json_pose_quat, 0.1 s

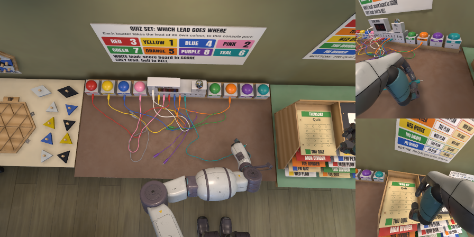R 659 -353 341, 0 20 -98, 91 -41 -9, 10, tips 24 37 133, 26 80 135, 9 54 92. L 652 -23 37, 28 -34 -90, -79 -62 -1, 0, tips 25 -43 133, 27 -69 135, 9 -54 86. Base. Camera 544 338 1236, 22 0 -98, 2 -100 1
{"right": {"position": [0.659, -0.353, 0.341], "rotation": [0.087, -0.838, -0.537, -0.053], "gripper": 0.010, "thumb": [0.024, 0.037, 0.133], "index": [0.026, 0.080, 0.135], "middle": [0.009, 0.054, 0.092]}, "left": {"position": [0.652, -0.023, 0.037], "rotation": [0.094, 0.876, -0.427, 0.205], "gripper": 0.000, "thumb": [0.025, -0.043, 0.133], "index": [0.027, -0.069, 0.135], "middle": [0.009, -0.054, 0.086]}, "base": [0.000, 0.000, 0.000]}

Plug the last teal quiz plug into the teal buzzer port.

{"right": {"rotation": [0.086, -0.838, -0.537, -0.052], "middle": [0.009, 0.055, 0.092]}, "left": {"position": [0.644, -0.011, 0.061], "rotation": [0.094, 0.876, -0.427, 0.204], "thumb": [0.025, -0.045, 0.132], "index": [0.028, -0.066, 0.134], "middle": [0.009, -0.054, 0.082]}}
